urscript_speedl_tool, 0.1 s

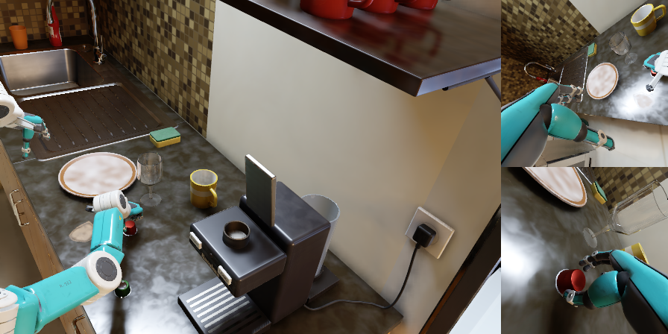R -230 791 799, 2 100 5, 29 -5 96, 36, tips 10 9 82, 16 55 83, 4 55 83, -6 27 43, -14 26 39. L -392 515 725, 0 100 0, -13 0 -99, 63, tips 10 8 81, 14 -69 82, 3 -70 83, -8 -70 80, -19 -69 68. Camera 818, 7 58 81, 99 -12 0

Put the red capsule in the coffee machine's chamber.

speedl(in_tool([-0.003, -0.005, 0.009, 0.00, 0.00, 0.00]), a=5) # right
rq_move(97) # right
set_thumb([0.000, 0.000, 0.000]) # right
set_index([0.000, 0.000, 0.000]) # right
set_middle([0.000, 0.000, 0.000]) # right
set_ring([0.000, 0.000, 0.000]) # right
set_little([0.000, 0.000, 0.000]) # right
speedl(in_tool([0.000, 0.000, 0.000, 0.00, 0.00, 0.00]), a=5) # left
rq_move(0) # left
set_thumb([0.000, 0.000, 0.000]) # left
set_index([0.000, 0.000, 0.000]) # left
set_middle([0.000, 0.000, 0.000]) # left
set_ring([0.000, 0.000, 0.000]) # left
set_little([0.000, 0.000, 0.000]) # left
